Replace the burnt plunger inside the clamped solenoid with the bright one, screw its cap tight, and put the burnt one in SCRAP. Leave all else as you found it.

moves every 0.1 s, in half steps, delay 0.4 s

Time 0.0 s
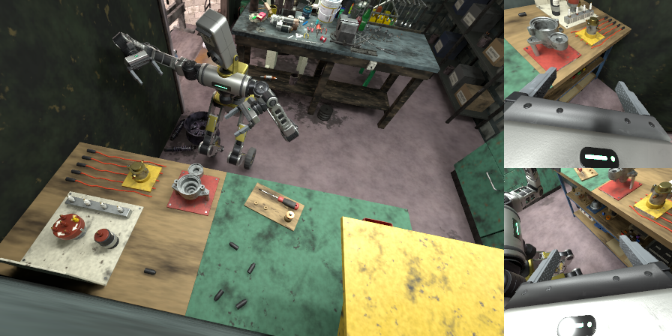C556 R388695510565553445437497422110e357713595 L490701443421547462458503591110e571737472

hold
R500498500 L500498500
R500490500e500490500 L500490500e500490500
R500480500e502480501 L500480500e500480500
R500472500e501470503 L500472500e502472501
R500464500e500464500 L500464500e500464500
R500454500e498460496 L500456500e498456499
R500448500e497458491 L500448500e498450496
R500450500e497460491 L500450500e498452496
R500458500e499462494 L500456500e498458499
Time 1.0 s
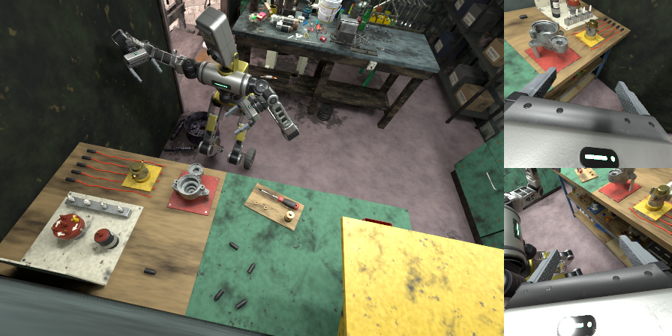C556 R388691510565553445437497422110e356709595 L490698443421547462458503591110e571733471

R500460500e500460500 L500460500e500460500
R500462500e501458503 L500462500e502462501
R500460500e500460500 L500460500e500460500
R500460500e500460500 L500460500e500460500
R500462500e501460503 L500462500e500462500
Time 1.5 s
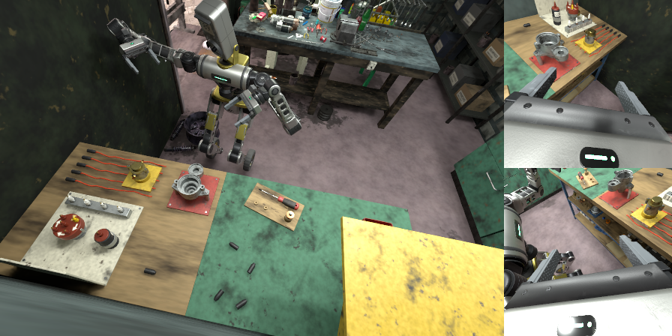C556 R388679510565553445437497422110e356698593 L490685443421547462458503591110e571721471

R500462500e501460503 L500462500e500462500
R500462500e500460500 L500462500e500462500
R500462500e500462500 L500462500e500462500
R500462500e500462500 L500462500e500462500
R500462500e500462500 L500462500e500462500
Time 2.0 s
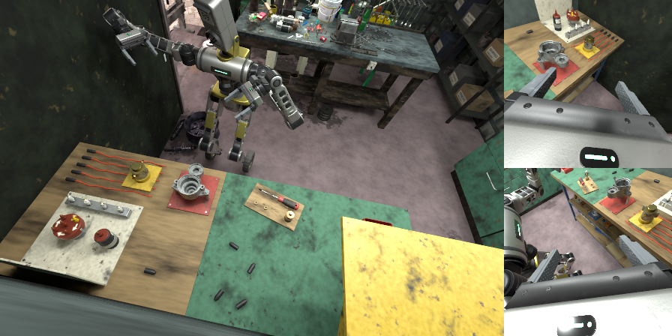C556 R388668510565553445437497422110e356688593 L490674443421547462458503591110e571710471

R500462500e500462500 L500462500e500462500
R500462500e500462500 L500464500e500464500
R500464500e500462500 L500464500e500464500
R500466500e500464500 L500464500e500464500
R500464500e501464503 L500464500e502464501
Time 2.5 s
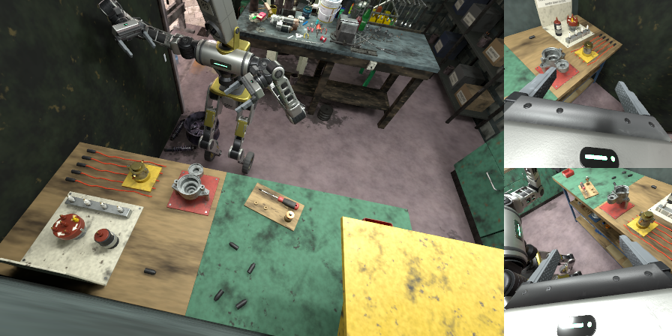C556 R388658510565553445437497422110e356677593 L490664443421547462458503591110e571700471

R500462500e500462500 L500464500e502464501
R500462500e500462500 L500464500e500464500
R500464500e500464500 L500464500e500464500
R500464500e500464500 L500462500e500464500
R500464500e500462500 L500462500e500462500
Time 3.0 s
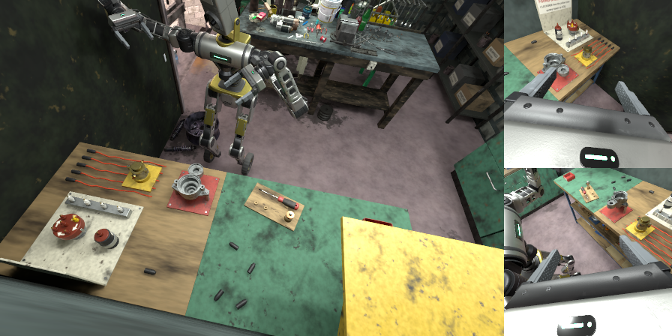C556 R388648510565553445437497422110e356668593 L490654443421547462458503591110e571690471

R500462500e500462500 L500462500e500462500
R500464500e501462503 L500466500e502464501
R500470500e503462507 L500470500e502470504
R500480500e506464513 L500480500e504476505
R500490500e503478509 L500490500e502488504
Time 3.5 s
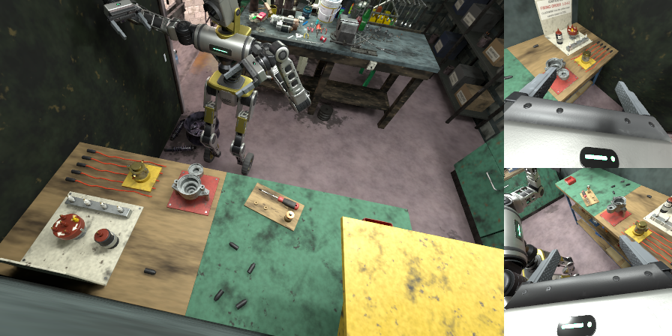C556 R388638510565553445437497422110e356658593 L490644443421547462458503591110e571680471

hold
hold
hold
hold
R500498500 L500498500 B500500501
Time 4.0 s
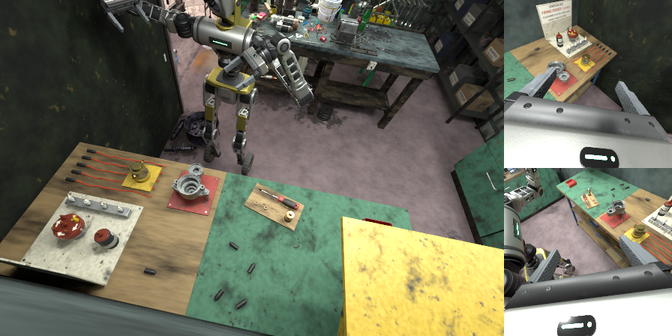C556 R388632510565553445437497422110e357649595 L490638443421547462458503591110e571673472

B500500510
B500500524
L503500499 B500500541
R504500498 B500500554
B500500564
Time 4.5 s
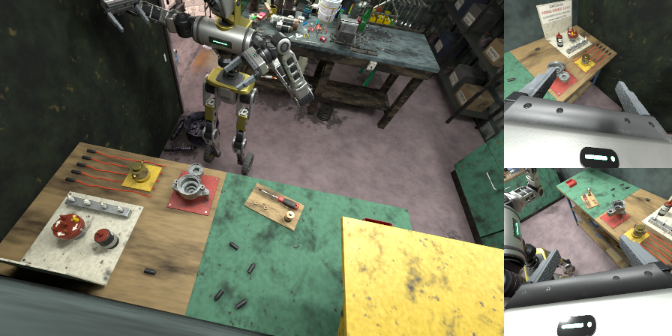C556 R388632509565553445437496422110e357649595 L490638443421547462458503591110e571673472

L502498501 B500500570
B500500572
R500498500 B500500568
L500500500 B500500561
B500500550
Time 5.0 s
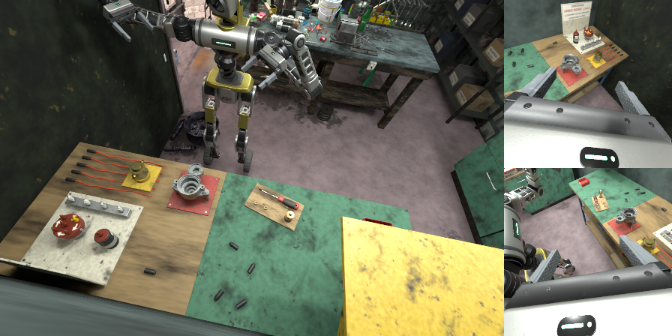C556 R399632493574553458452497412110e353649575 L512638447429547448442503582110e584673487

B500500536
L498500499 B500500519
R497500501 B503500506
L497500498 B512500499
B524500499
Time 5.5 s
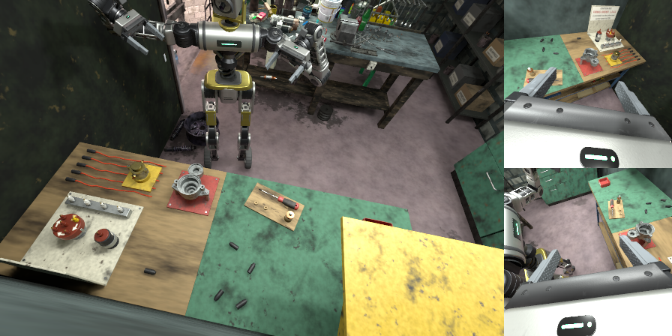C556 R417632476581553475473497404110e353649544 L537638456442547433426503567110e599673513

R501502496 B537500499
B548500500
B557500500
B563500500
B565500500
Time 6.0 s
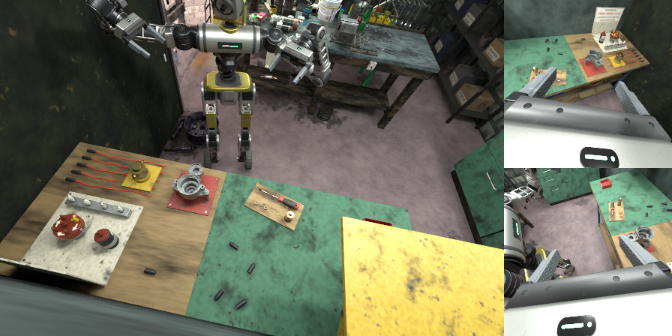C556 R419631469582553477475496403110e354649535 L539638451444547432424503565110e601673512

B565500500
B561500500
B556500499
B548500499
B537500500
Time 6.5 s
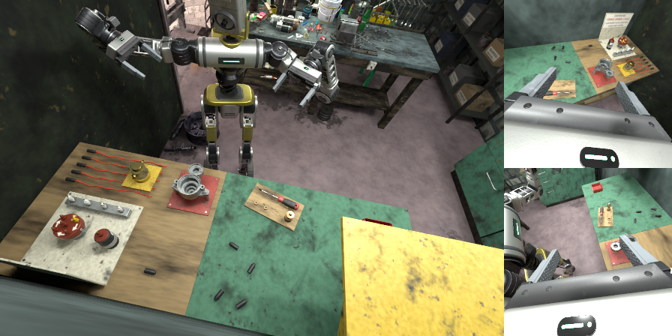C556 R422632437582553477475497403110e357649505 L542638419444547432424503565110e604673482

B525500500
B512500500
B503500495
L499498504 B499500485
B499500471
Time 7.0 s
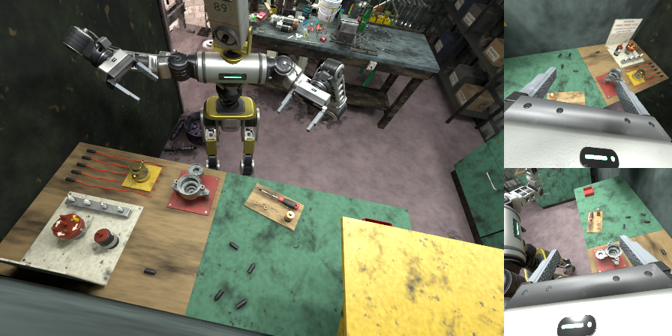C556 R424632411582553477475497403110e360649478 L545638392443548433424503565110e606673454

L498500499 B500500457
R498500499 L497500498 B501500445
R497500501 B501500436
B500500430
R499500502 B500500426
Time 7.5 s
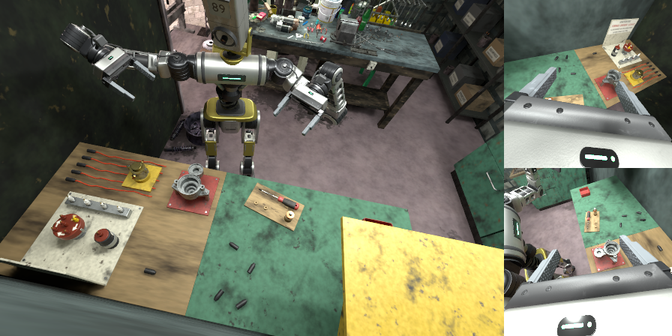C556 R420632414580553472469497405110e359649480 L539638389440547436428503570110e605673446

B500500424
B500500425
B500500429
B500500436
B500500445
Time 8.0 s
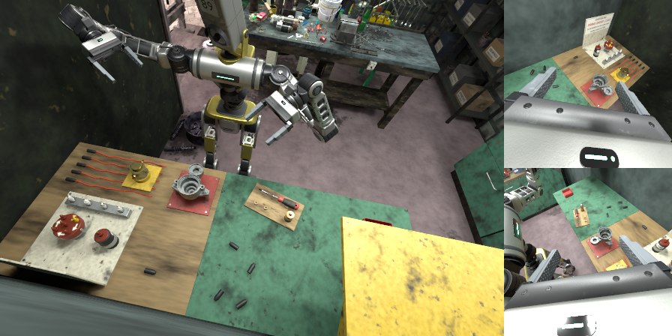C556 R401632434571553453446497416110e360649511 L510638379426547453448503585110e589673420

B500500457
R501500498 B500500470
B500500483
R502500497 L503500499
hold
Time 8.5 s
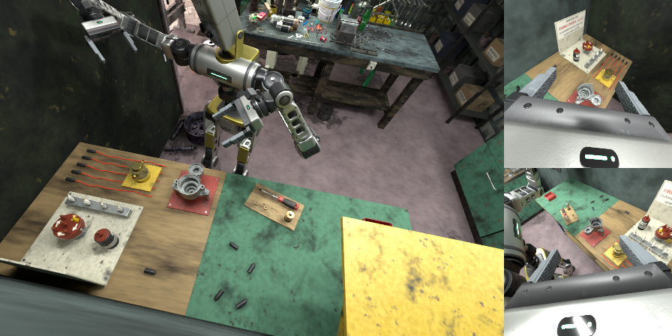C556 R389632456558553437428496431110e368649543 L482638378417547472470503595110e568673397

hold
hold
L500500500
hold
hold
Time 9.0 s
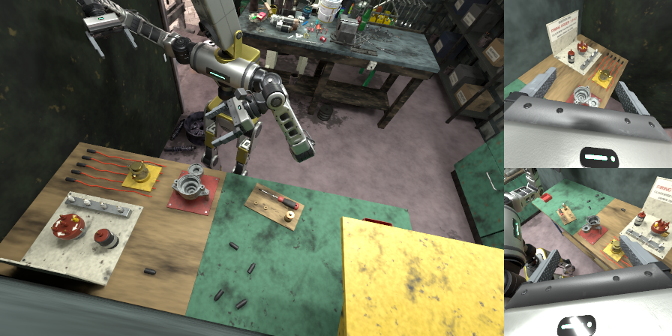C556 R388632460555553435425496434110e370649550 L477638378415547475474503596110e562673393

L507504493504496498460
L516512484506492494460
L526520472511484491460
L537528462515478488482
L544532455519474486500
L550536454520472485500
L553536456517472485500
L557538458516470484500
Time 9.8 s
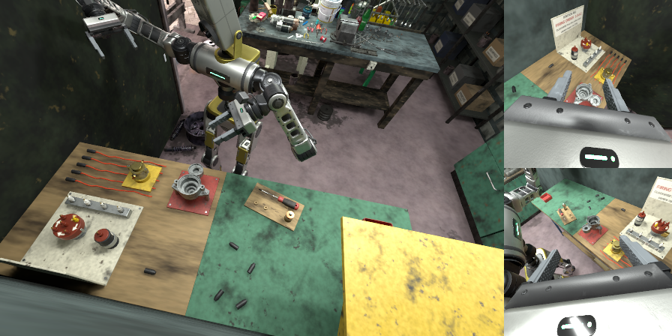C556 R388632460555553435425497434110e370649550 L480640375419552473468500595058e564672393

L558540460516468484500
L561540463514468483500
L563540467511468483500
L564540473510468485500
L566540477510466485500
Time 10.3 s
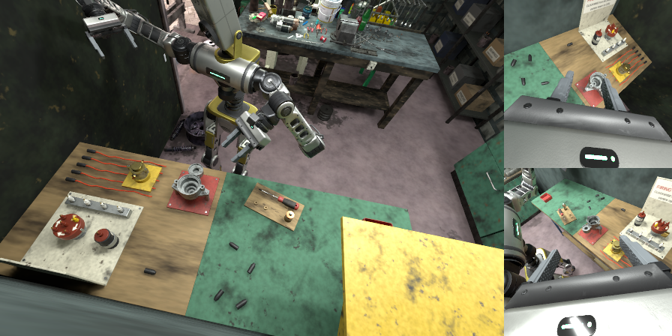C556 R388632460555553435425497434110e370649550 L495651362437568463442490581052e573669398

L567540480507466486500e529494524
L567542482506466484500
L569542486504466486500
L569540491503466488500
L567540494503464488500
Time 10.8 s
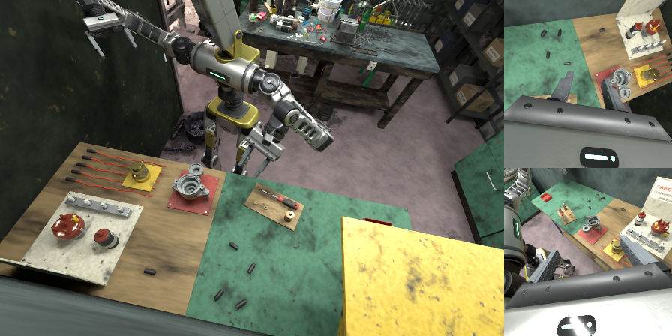C556 R388632460555553435425497434110e370649550 L510660355457579455421492561052e580667403

L567542497503464488500
L565542500501464488500
L564542505499464490500e536386565
L562540508498464492500e519410551
L561542510499464494500e509442537
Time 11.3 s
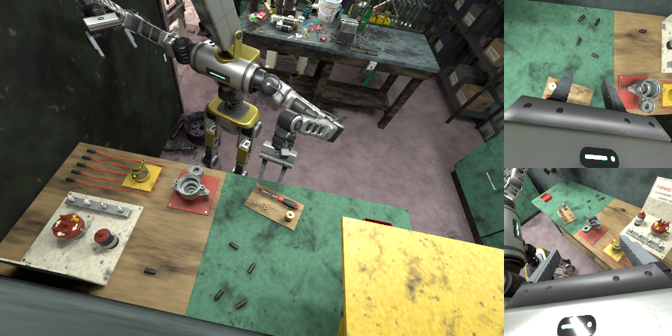C556 R388632460555553435425496434110e370649549 L528671351483585449406501533052e590662412

L560544511499464494500e504460527
L556542513497462493500e502472518
L554544517496462495500e499480512
L550544519497462498500
L546546521497462498500
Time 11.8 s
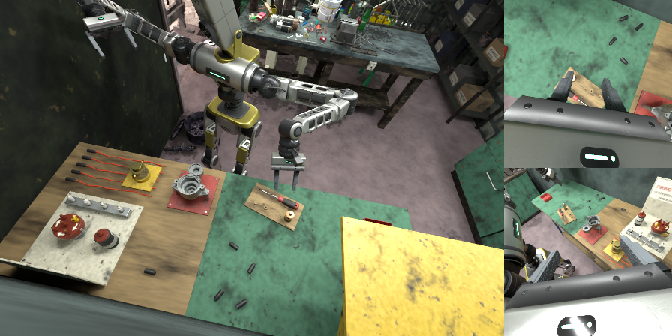C556 R388632460555553435425497434110e370649550 L545683353507585448400509500052e597640426

L542548523497464498500
L537548524496464499500
L529548524496462502500
L521550526496462502500
L514552526496462502500
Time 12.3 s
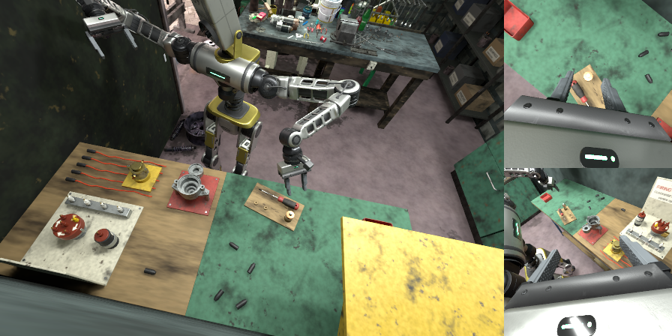C556 R388632460555553435425496434110e370649550 L559694357528583452407512466052e598635430

L505552525495464504500
L493550522496464507500
L484548520496464507500
L476544518497464508500
L471538514497468508500
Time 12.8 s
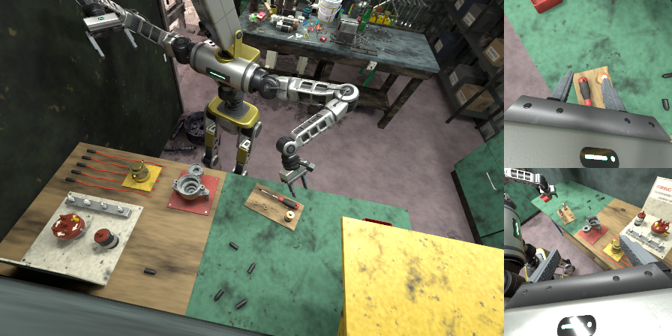C556 R388632460555553435425497434110e370649550 L566708364542582461423509436052e597639426

L477526509497476505500
L484516506498484503500
L492508502
L497504501499498502500
hold
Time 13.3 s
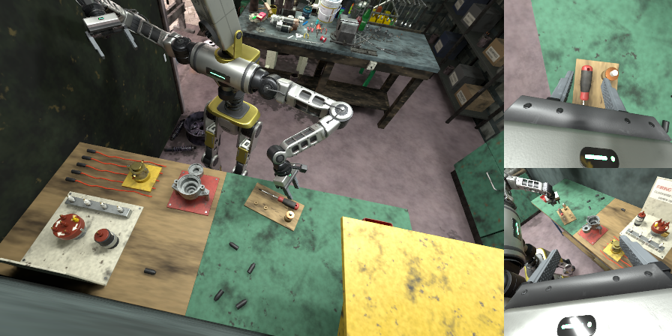C556 R388632460555553435425497434110e370649550 L562720369548583472447502415052e595654419

hold
hold
L505510496499500497500
L512524493496500492500
L519544489493500486500
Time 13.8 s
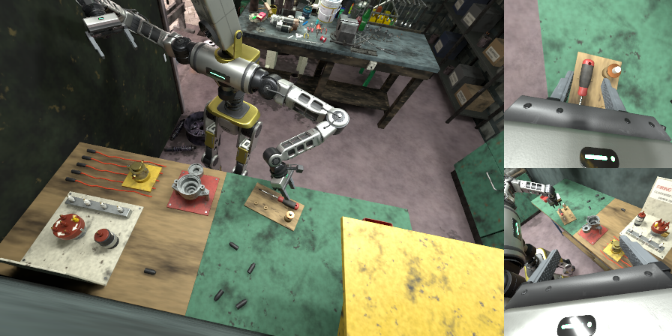C556 R388632460555553435425497434110e370649550 L560722370548584475454500411052e594659418

L524556485492500483500
L523558484494500487500
L521552487496502492500
L516544491
L513538494498500499500
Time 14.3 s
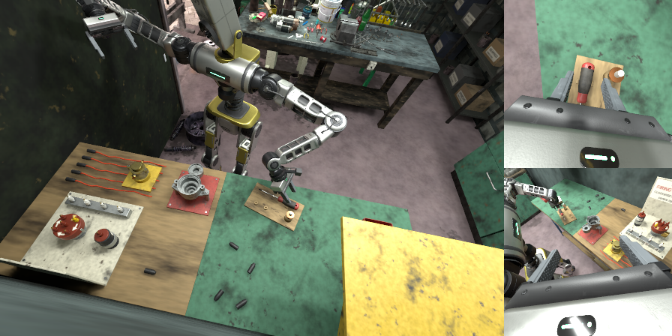C556 R388632460555553435425497434110e370649550 L563729368554579472454500411052e593662417

L509528494
L505520496
hold
L502502501
hold
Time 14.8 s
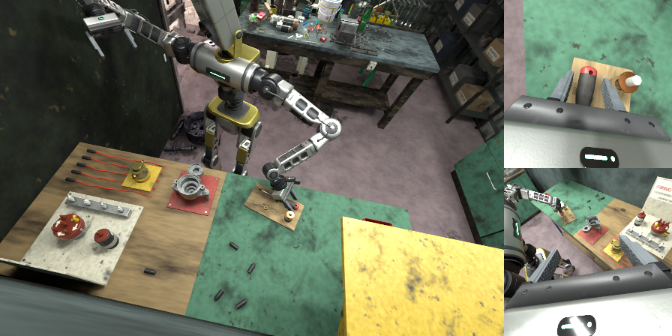C556 R388632460555553435425497434110e370649550 L568741365558575470454500411052e591670417

L500500500500500500460
L498500499500500500460
L500500500500500500460
L500500500500500500490
L500500500500500500490
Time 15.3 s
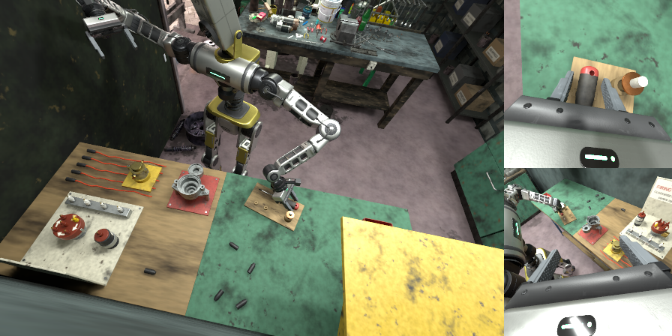C556 R388632460555553435425497434110e370649550 L568743365558575470454500411052e591671417

L500500500500500500490
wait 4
R500500500500500500460 L500490500
R500500500500500500460 L500476500
R500500500500500500460 L498458499
R500500500500500500480 L497448498500502500500
R502502497501498498500 L489444495498510499500
R503504492502498494500 L478446490497518501500
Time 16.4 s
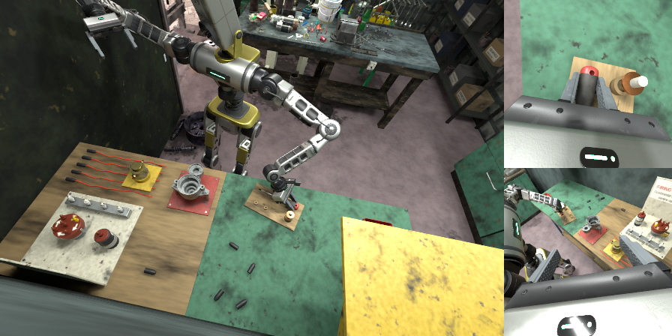C556 R388632460555553435425497434083e370649550 L568742365558575470454500411032e592670417

R505506489503496492500 L467452485497526501500
R506508487501496491500 L458458479497532501500
R507510486502496489500 L452460478496536499500
R507510486504496491500 L451462479496538499500
R506508484504494491500 L450462481494538501500
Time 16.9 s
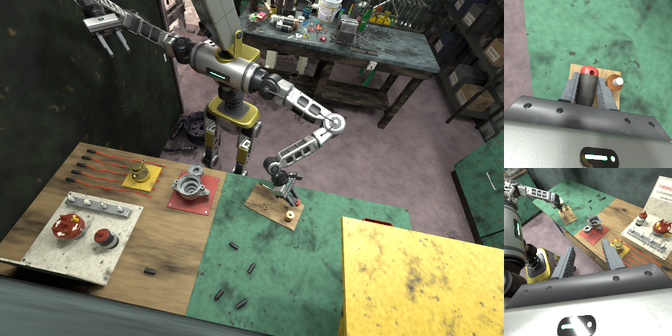C556 R388632459556552436426498433050e370649549 L566730364556575465447499415032e593664417

R507510483503494488500 L448462480494538501500
R509512482503494488500 L446464480494538501500
R511512481505494489500 L443464481494538501500
R510510478506494487500 L442464483494538501500
R510512478506494487500 L441464484496538502500
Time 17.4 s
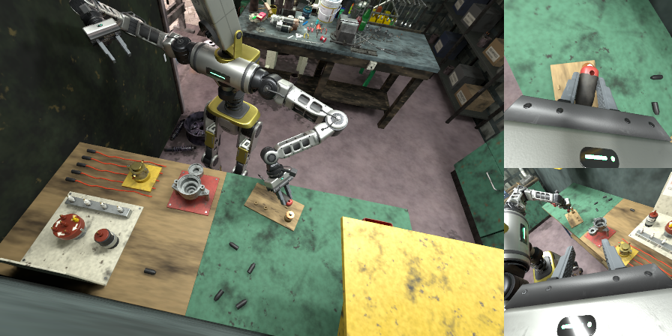C556 R390634456563549440429506430050e368650545 L553719358542573446423497436032e594660417

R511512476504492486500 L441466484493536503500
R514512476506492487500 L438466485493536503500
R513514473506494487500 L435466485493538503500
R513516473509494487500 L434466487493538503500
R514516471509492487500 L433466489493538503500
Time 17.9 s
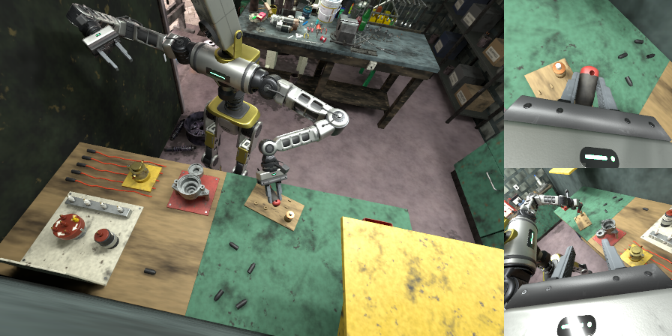C556 R392637450572544446434518427050e365652540 L538709354519570432406494467032e594659417

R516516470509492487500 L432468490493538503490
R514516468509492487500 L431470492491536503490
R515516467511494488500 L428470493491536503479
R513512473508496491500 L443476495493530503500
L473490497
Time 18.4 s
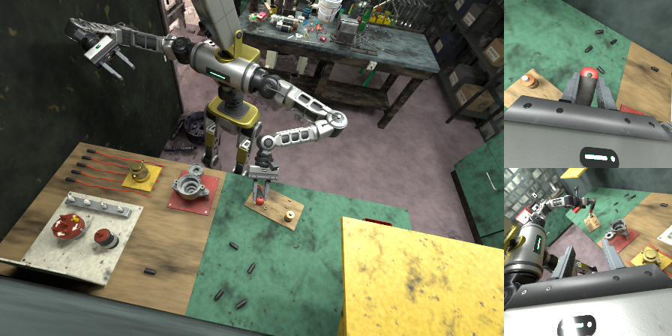C556 R396641443581537454443531424050e362656530 L521700350493566425400491501030e593661416

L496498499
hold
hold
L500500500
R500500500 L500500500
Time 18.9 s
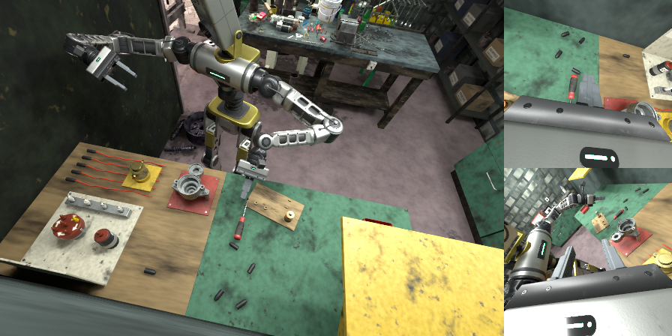C556 R399644436586533461450541424050e360660521 L506694348472561426405490528000e590666413

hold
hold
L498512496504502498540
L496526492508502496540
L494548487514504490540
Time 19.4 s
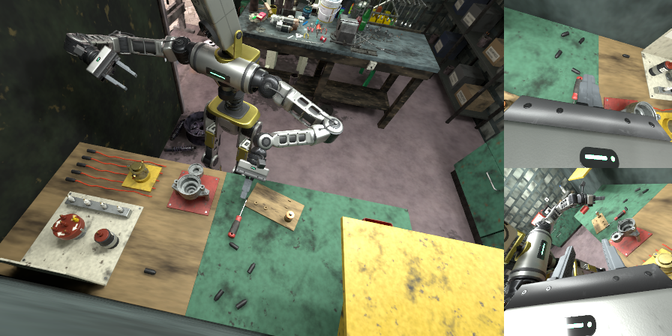C556 R399644436586533461449541424050e360660521 L506694348472561426405489528000e590666413

L492566483519504486513
L490578479523506484500
L488584478526506483500
L490582479526506483500
L491572482523506484500
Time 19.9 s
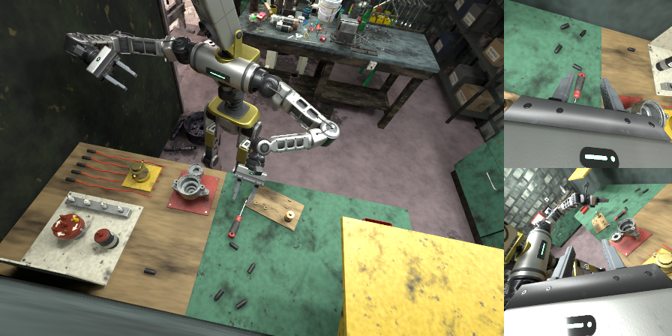C556 R399644436586533460449541424050e360660521 L506701346473568432405492529052e588669411

L494552487517504489500
L497532493510502492500
L499516497505500496500
hold
hold
